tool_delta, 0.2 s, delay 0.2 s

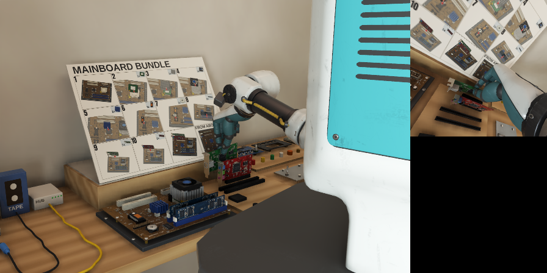R 50 333 1125, -6 99 10, -55 -12 83, 0, tips 15 41 125, 17 52 126, 6 43 68, -10 40 61, -21 39 55. Base. Camera 432, 0 26 97, 100 -1 0

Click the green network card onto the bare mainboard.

R612490486502501502500t501510497i501490496m500500496r500501496l500501497 B500500500
